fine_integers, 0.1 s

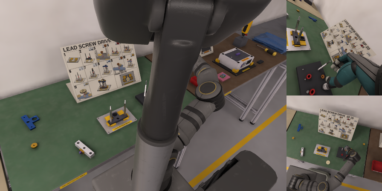R 437 -330 165, -1 3 -100, 88 48 0, 26, tips 13 20 104, 18 58 104, 4 60 105. Base. Camera -170 282 788, 57 -49 -66, -59 -80 9
43711,-32985,16461,-15935,-26785,-310,2624,1303,2011,10383,1779,5824,10447,352,5966,10472,0,0,0

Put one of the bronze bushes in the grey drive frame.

43304,-39598,15756,-18579,-25285,-68,2423,1308,2024,10423,1771,5933,10493,352,5992,10520,-2,-1,0
